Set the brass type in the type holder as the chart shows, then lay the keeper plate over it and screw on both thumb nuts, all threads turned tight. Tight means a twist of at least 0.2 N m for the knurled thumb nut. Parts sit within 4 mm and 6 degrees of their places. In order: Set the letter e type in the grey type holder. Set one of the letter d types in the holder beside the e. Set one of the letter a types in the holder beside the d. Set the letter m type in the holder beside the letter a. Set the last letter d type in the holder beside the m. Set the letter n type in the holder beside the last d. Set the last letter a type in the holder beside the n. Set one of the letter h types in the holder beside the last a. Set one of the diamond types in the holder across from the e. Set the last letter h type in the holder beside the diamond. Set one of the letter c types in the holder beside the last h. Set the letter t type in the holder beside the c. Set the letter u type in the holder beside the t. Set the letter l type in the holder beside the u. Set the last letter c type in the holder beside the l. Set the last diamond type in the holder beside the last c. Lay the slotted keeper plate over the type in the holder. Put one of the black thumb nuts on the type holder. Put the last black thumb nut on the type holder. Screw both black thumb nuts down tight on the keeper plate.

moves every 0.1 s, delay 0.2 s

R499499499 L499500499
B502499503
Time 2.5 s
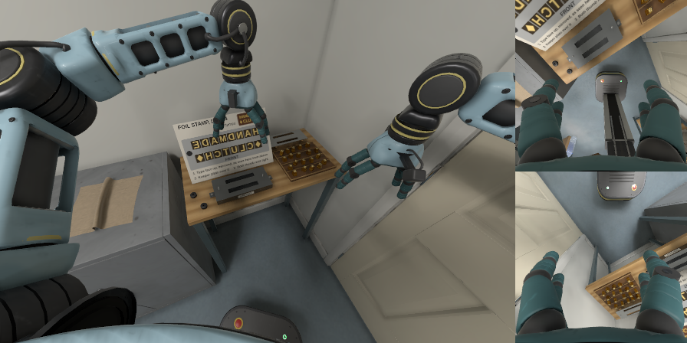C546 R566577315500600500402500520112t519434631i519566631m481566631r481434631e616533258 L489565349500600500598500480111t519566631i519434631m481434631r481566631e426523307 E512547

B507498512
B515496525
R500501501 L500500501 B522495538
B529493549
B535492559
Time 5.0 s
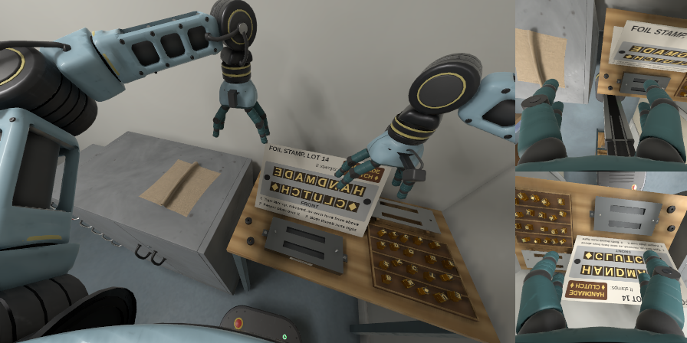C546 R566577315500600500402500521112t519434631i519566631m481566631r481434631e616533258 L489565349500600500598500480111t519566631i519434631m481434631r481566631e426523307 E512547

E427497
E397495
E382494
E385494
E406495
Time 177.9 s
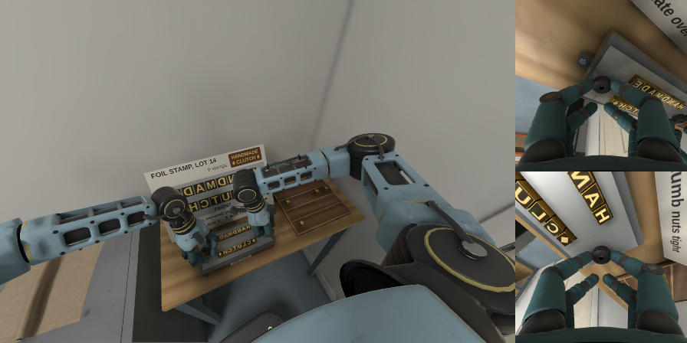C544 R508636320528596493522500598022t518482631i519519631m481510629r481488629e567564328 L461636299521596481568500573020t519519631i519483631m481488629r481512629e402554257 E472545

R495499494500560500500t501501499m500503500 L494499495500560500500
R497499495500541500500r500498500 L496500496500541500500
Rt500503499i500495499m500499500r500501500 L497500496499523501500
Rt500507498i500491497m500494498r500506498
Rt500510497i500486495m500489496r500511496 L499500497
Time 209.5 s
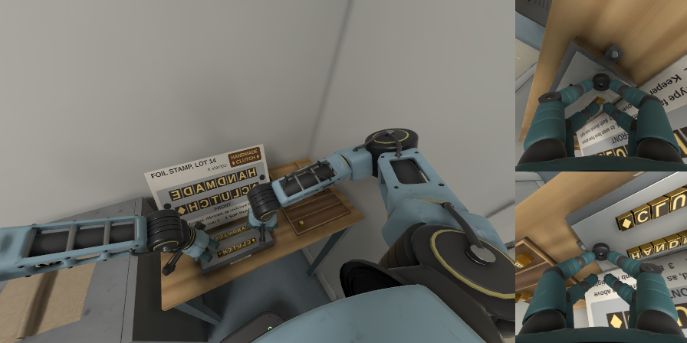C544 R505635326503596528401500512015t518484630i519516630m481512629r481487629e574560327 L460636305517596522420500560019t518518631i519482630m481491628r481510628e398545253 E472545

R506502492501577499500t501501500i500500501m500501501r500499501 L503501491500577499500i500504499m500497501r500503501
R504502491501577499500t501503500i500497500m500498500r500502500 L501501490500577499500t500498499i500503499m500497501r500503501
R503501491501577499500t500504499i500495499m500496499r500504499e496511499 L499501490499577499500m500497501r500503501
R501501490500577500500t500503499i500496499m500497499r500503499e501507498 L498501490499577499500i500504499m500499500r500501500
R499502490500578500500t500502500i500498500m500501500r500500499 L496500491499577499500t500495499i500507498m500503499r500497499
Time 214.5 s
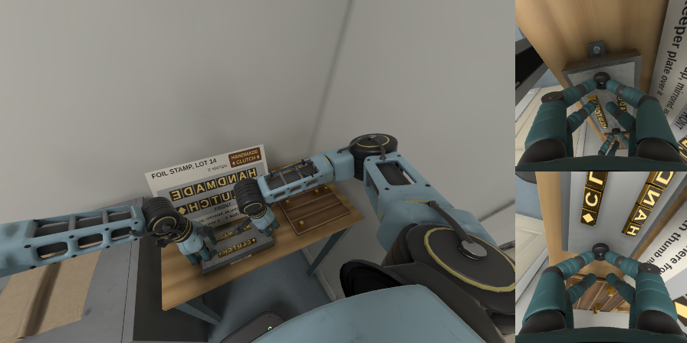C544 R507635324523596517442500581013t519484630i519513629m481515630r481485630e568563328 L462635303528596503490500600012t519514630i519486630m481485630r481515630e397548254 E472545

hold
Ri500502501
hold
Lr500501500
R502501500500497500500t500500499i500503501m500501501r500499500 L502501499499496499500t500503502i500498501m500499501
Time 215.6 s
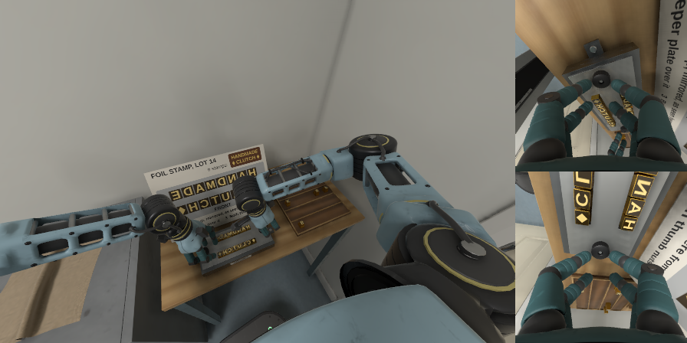C544 R508634324524596517441500581027t519478631i519521631m481522631r481478631e568563328 L462634302529596503490500600028t519522631i519478631m481479631r481521631e397548252 E472545

R493500502500433500500e520488494 L496500504500433499500
R493500501500436500500t500502499i500496499m500496499r500504499e522489493 L495500504500436499500t500497499i500503499m500503499r500497499
R494500499501442500500t500507498i500489497m500489497r500512497 L495500503500441500500t500493498i500510498m500510498r500490498
R495499498501455500500t500502499i500496499m500496499r500504499 L496499502501454500500t500497499i500503499m500504499r500496499
Rt500507498i500490497m500490497r500510497 L497499500501472500500t500493498i500510497m500510497r500490497
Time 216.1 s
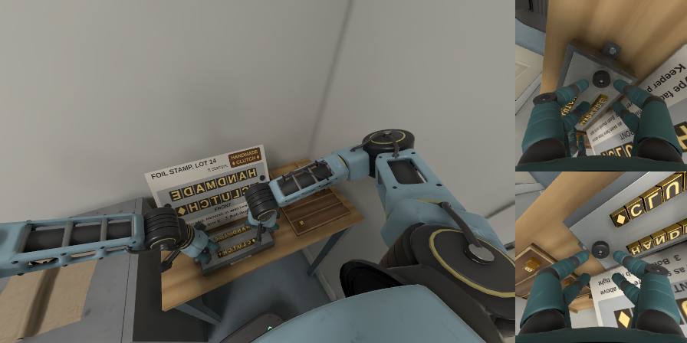C544 R504635326502596529400500506031t519476631i519524631m481524631r481476631e575559326 L460635305516596524417500556032t519524631i519476631m481476631r481524631e399542254 E472545

R498499498500487500500t500498502i500504502m500504502r500495502 Lt500502501i500497501m500496501r500503501
Rt500497502 Li500496502
Lm500494502
hold
Rr500499500
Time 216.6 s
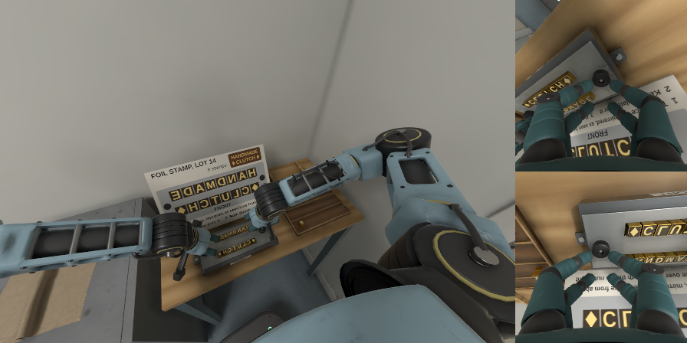C544 R503634325490596528406500466023t519479631i519519630m481519630r481481631e579557325 L459634306505596529402500519023t519520630i519481630m481481630r481519630e400543255 E472545

R500501498i500501500m500501500 L500501498
R500502498t500505500i500495500m500495500r500506500 L499502497t500496500i500505500m500505500r500496500e497506498
R500502498
Rt500506500i500495500m500495500r500506500 Lt500496500i500505500m500505500r500496500
Rt500506500i500495500m500495500r500506500 Lt500496500i500505500m500505500r500496500
Rt500506500i500495500m500495500r500506500 L500500499t500496500i500505500m500505500r500496500
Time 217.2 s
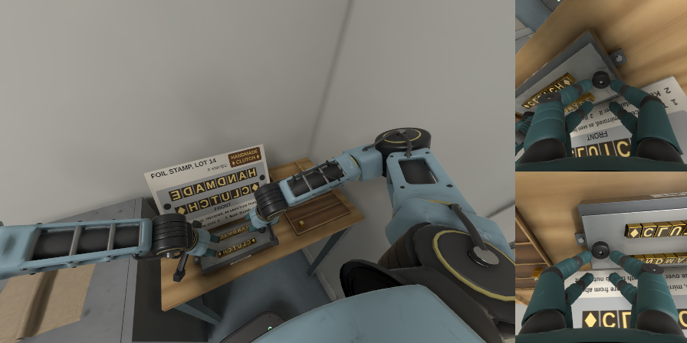C544 R503634325490596527406500466021t519482631i519518631m481518631r481482631e579558324 L459635305505596529402500519021t519519631i519481631m481481631r481519631e399544255 E472545

R500500499t500500499i500495500m500495500r500506500 Lt500496500i500500499m500505500r500496500
Rt500499499i500499500m500495500r500506500 Lt500501500i500499499m500505500r500496500
Ri500500499m500495500r500506500 Lt500501500m500505500r500496500
Rm500495500r500506500 Lm500505500r500496500
Rm500495500 Lm500505500r500496500
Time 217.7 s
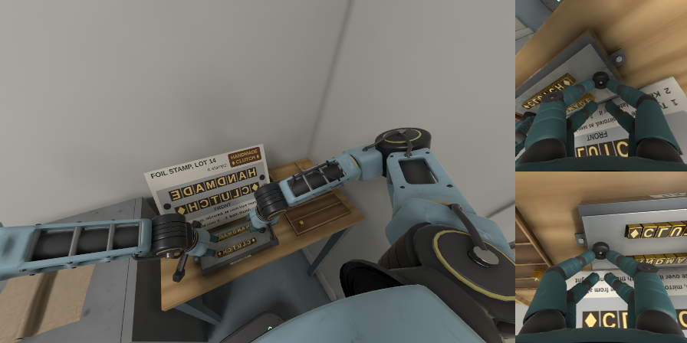C544 R503634325490596527406500466014t518484631i519515632m481511631r481490631e579558325 L459635305505596529402500519015t519515631i519483631m481488631r481513631e399544255 E472545

Rt500503499i500494498m500495498r500505497 Lm500505500r500496500
Rt500505498i500490497m500492496r500508495 Li500499500r500496500
Rt500505499i500490497r500509496 Lr500496500
Rt500504499 Lt500499500i500501500m500502499r500499500
Rt500504499i500492497m500491496r500510496 Lt500494498i500508497m500509495r500492496
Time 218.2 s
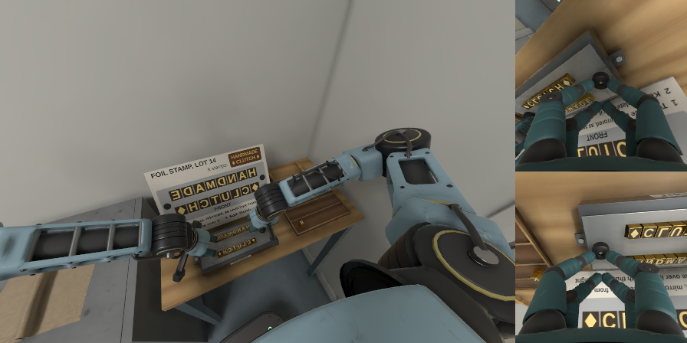C544 R503635325490596527406500466011t518485630i519513630m481507631r481495631e579558325 L459635305505596529402500519017t519516631i519483631m481494631r481509631e399544255 E472545

Rt500505498i500491496m500490495r500511494
Rt500506498i500490496m500489495r500512494 Li500507498m500509496
R501502499i500488495m500487493r500513493 L500502499i500505499
R501504499t500507497i500487494m500486493r500514492 L500504499
R501505499t500508497i500486494m500485493r500515492 L500505499
Rt500509496i500484493m500484491r500516491
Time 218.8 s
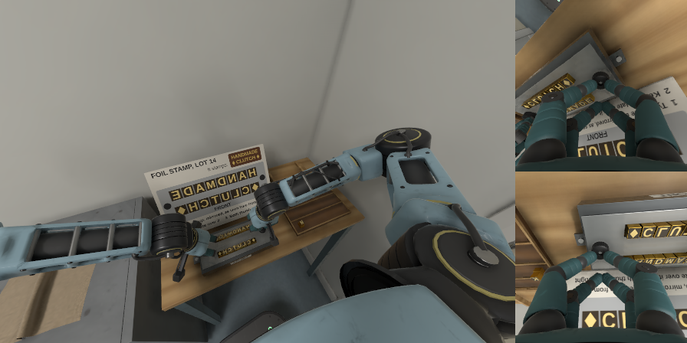C544 R503634325490596527406500466008t518487630i519511630m481507631r481496631e579558325 L459635305505596529402500519008t519512630i519487629m481496631r481507631e399544255 E472545

R500506499t500510496i500483492m500483491r500517490 L500505499
Rt500511496i500482492m500482490r500518490 L500505499t500497499i500505499m500509496r500491496
Rt500512495i500481490m500481489r500519488 Lt500496499i500506498m500511495r500490496
Ri500480490m500479488r500520488 Lt500495499i500508498r500489495
Rt500513495i500479490r500522487 Lt500494498i500509497m500513494r500487494
R501505499t500514494i500478489m500477487r500522486 Lt500493498i500510497m500514493
R502505499500508500500t500515494i500477488m500476486r500523485 L501505499500507500500t500492497i500511496m500515492r500485493
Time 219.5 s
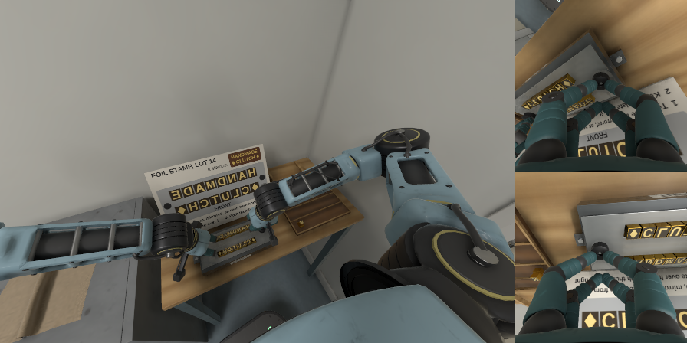C544 R502635326490596527406500466008t518486630i519511630m481507630r481496630e579558325 L459635306505596529402500519009t518512630i519487629m481496631r481508631e399544255 E472545

R503505500500521500500t501516493i500476487m500475485r500524484 L502505499500521500500i500513495m500516491r500484492
R505505500500537500500i500475486m500474484r500526483 L504505498500537500500t500491496i500514494m500517490r500483491
R507505499500551500500t501517492i500474485m500473483r500526482e478509508 L505505496500551499500t500490496i500515494m500518489r500481490e495497496
R507505498501557500500t500518492i500472484m500472482r500527481 L505505495500556499500t500489495i500516493m500519488r500480489
R507505497501555500500t500519491i500471483m500472481r500528480 L505504495501555499500t500488495i500517492m500520488r500479488
R506505497501544499500i500471482m500471480r500529479 L504504495501543499500t501487495i500518492m500521487r500478488
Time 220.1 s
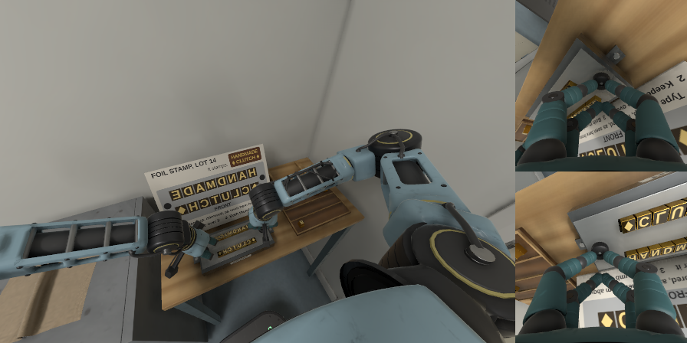C544 R504635326499596528400500498008t518487630i519511630m481506630r481496630e575560326 L460635305514596525413500549008t518513629i519488629m481497630r481507631e398544254 E472545

L503504496501527499500t501486494i500519491m500522486r500477487
R503505498500513499500 Lt500485494i500520490m500523485r500476486
Lt500484493i500521489m500524484r500475485
R502505498 Li500522488m500525483r500474484
Lt500483492i500523487m500526482r500473483
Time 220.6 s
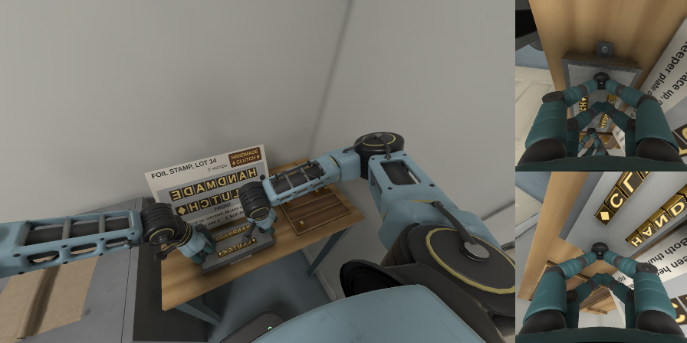C544 R506635325514596525413500549008t518486630i519511630m481506630r481496630e570562328 L461635304525596515449500586008t519513629i519488629m481497630r481507631e397544253 E472545

R502505498500502500500 L501504498500502499500t500482492i500524487m500527481r500472482
R503505498500510499500 L502504497500511499500t500481491i500526486m500528480r500471481
R503505497500519499500 L502504496500522500500i500527485m500529479r500470480
R504505496500529499500 L502505494499534500500
R504505495500535499500e490506502 L502505493499542500500
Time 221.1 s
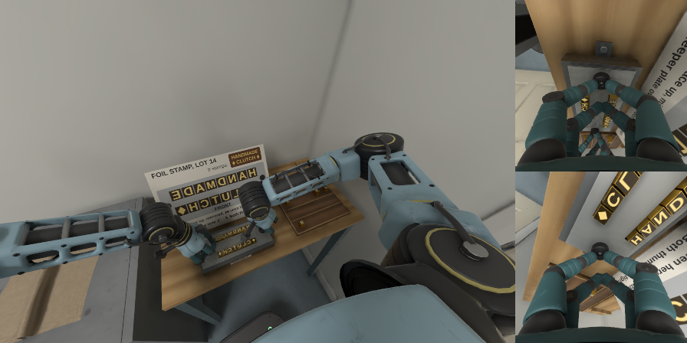C544 R506635325515596524416500554008t518487630i519511630m481506630r481496630e570562328 L462635304526596513456499590008t519513629i519488629m481497630r481507630e397544253 E472545

R504505495500536499500 L502504493499543499500
R504505495500532499500 L502504493500539499500
R503505496500523499500 L501504494500527498500
hold
L502504496499506499500
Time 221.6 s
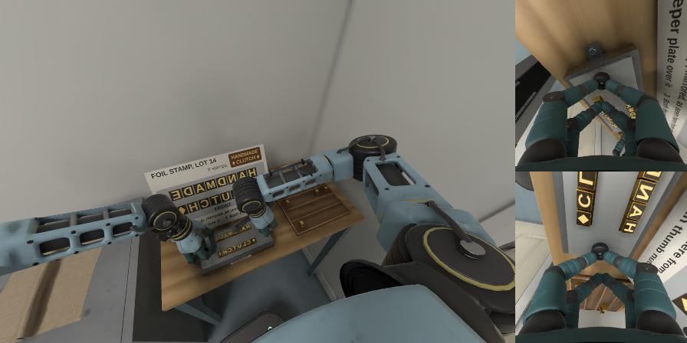C544 R507635324524596516446500584008t517487630i519511630m481506630r481496630e568564328 L462635302528596499506500600008t519513629i519488629m481497630r481507630e398548253 E472545

hold
hold
hold
L501505495499511499500
L501505494499523500500
L500505493499535500500
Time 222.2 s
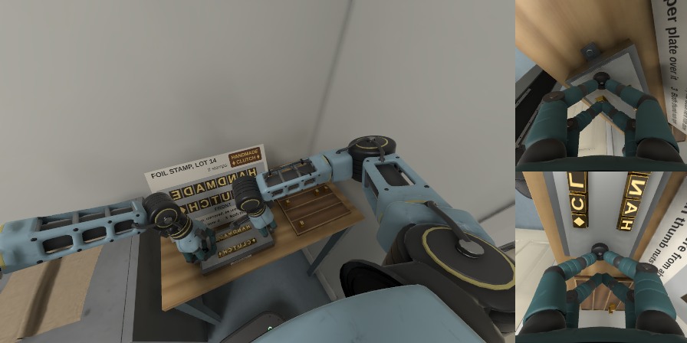C544 R508635324525596514452500588008t516486630i519511630m481506630r481496630e567565328 L462635301529596496514499599008t519513629i519488629m481497630r481507630e398549254 E472545

L499505492499542500500
L499504492499543499500
L499504492499539499500
L499504493498528499500
hold
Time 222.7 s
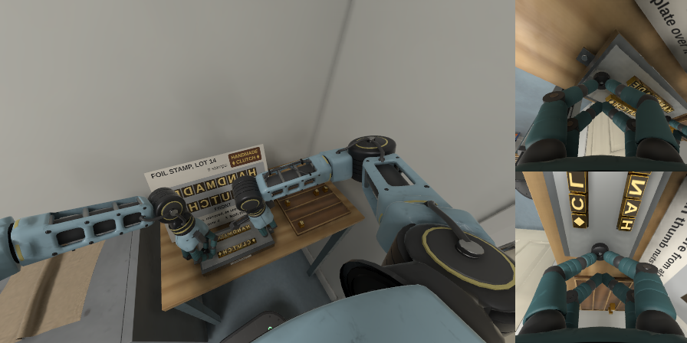C544 R507635323525596514452499588008t516487630i519511630m481506630r481496630e567565328 L461635300524596485554499584008t519513629i519488629m481497630r481507630e400552256 E472545

hold
hold
hold
hold
L500505495499510500500e505501504
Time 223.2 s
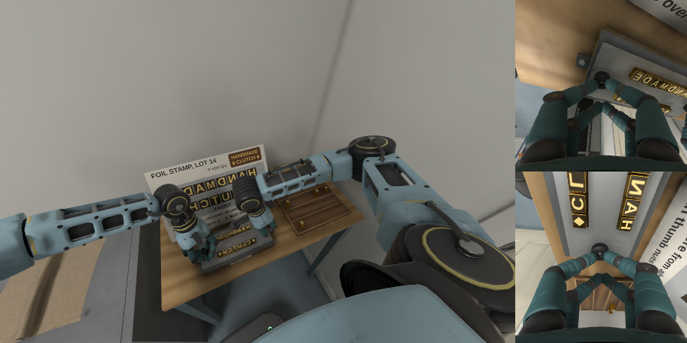C544 R507635323525596514452500588008t516486630i519511630m481506630r481496630e567565328 L461635299520596480572499569008t520513629i519488629m481497630r481507630e402553258 E472545

L499505494499519500500
L498505494499527500500
L498505494498529500500
L498505494498522500500
hold
hold
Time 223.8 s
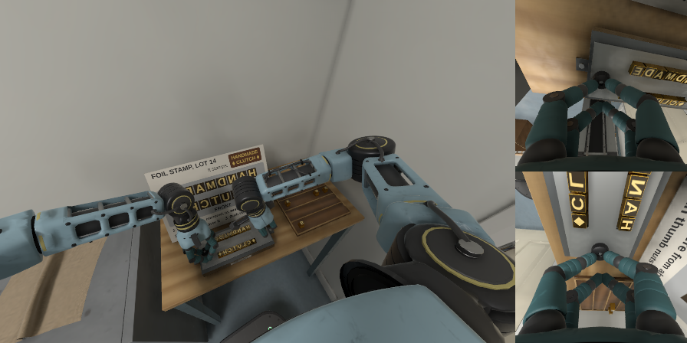C544 R507635323525596514452499588008t516487630i519511630m481506630r481496630e567565328 L460635299515596476586499551008t520513629i519488629m481497630r481507630e404553259 E472545

hold
hold
R502504498i500471483m500471481r500528480 L500504495r500471480
R502503498t502512494i500480489m500481488r500518487 L500503495t498488495i500518491m500518488r500481488
R502501498t502499499i500499498m500502498r500496498 L500502496t498502500i500500499m500496498r500502498
R502499498t502489501i500513501m500518501r500480501 L500500496t498512502i500487502m500479501r500517501
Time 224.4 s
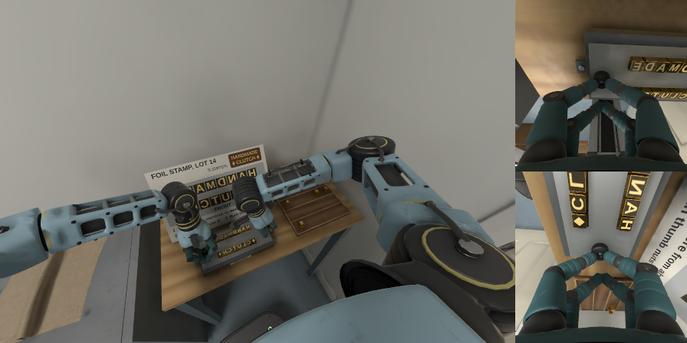C544 R507635323525596514452500588008t517486630i519511630m481506630r481496630e567565328 L460635298512596475591499542008t521513629i519488629m481497630r481507630e405553260 E472545

R502494498t501486502i500516502m500519502r500479502 L500494496t499514502i500485502m500478501r500519501
R503486499t501488502i500517502 L499487496500501500500t499514502i500484502
R507474502499500501500t500496501i500508501m500508500r500492500 L493474496502501501500t499506500i500493500
R514464505498500503500i500502500 L486464493504500502500t500501500i500498500m500497500
R523459510497500506500i500499500 L477458489506500503500t500498500
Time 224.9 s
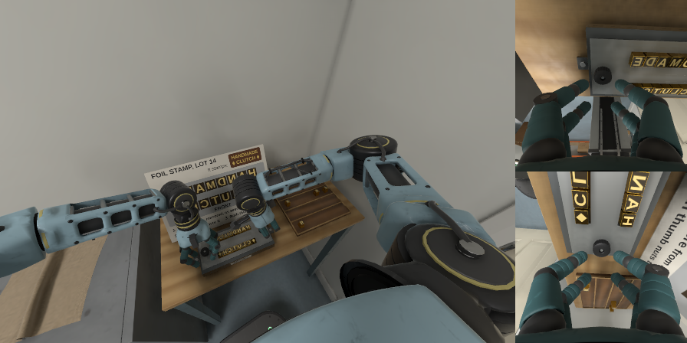C544 R508633323526596514453500588037t519473631i519526631m481524631r481476631e568564328 L460633297512596474591500541037t519527631i519474631m481476631r481524631e405552260 E472545

R530458513497500507500 L470457486507500503500
R533462514496500508500 L467461486508500503500
R531466514496500507500 L468466488507500503500
R525475511496500506500 L474475491505500503500
R517482508 L481483494504500503500
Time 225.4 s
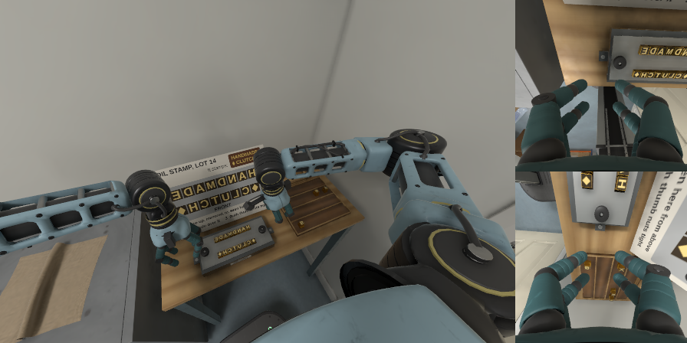C544 R518618328517598509453500588037t518474631i519526631m481526631r481474631e582557323 L450617294509598483591499541036t518526631i519474631m481474631r481526631e396542251 E472545

R509490504 L489491497
R504495501
R501498499500500500500
hold
hold
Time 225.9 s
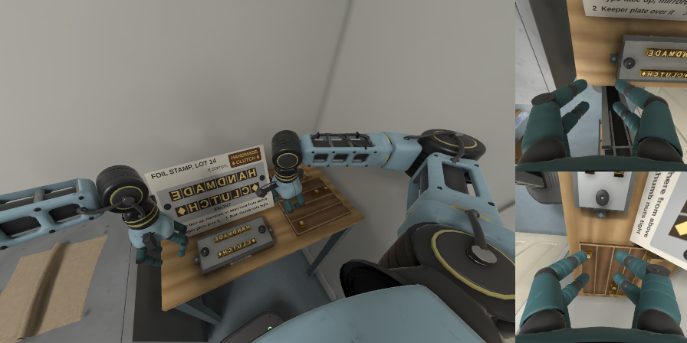C544 R523612331513599506453500588036t518474631i519526631m481526631r481474631e592554317 L444612292506599488591500541036t518526631i519474631m481474631r481526631e391538244 E472545

hold
hold
hold
hold
hold
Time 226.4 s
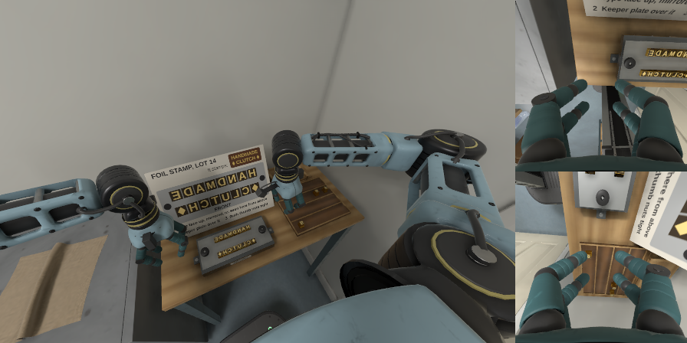C544 R523612331512599506453500588036t518474631i519526631m481526631r481474631e592554317 L444612292506599487591500541036t518526631i519474631m481474631r481526631e391538244 E472545

hold
hold
hold
hold
hold
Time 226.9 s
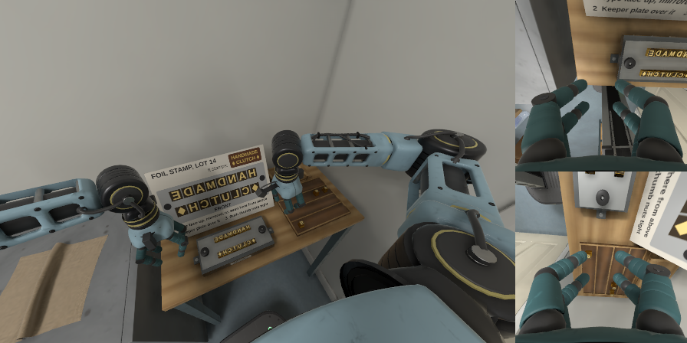C544 R523612331512599506453500588036t518474631i519526631m481526631r481474631e592554317 L444612292506599487591500541036t518526631i519474631m481474631r481526631e391538244 E472545

done
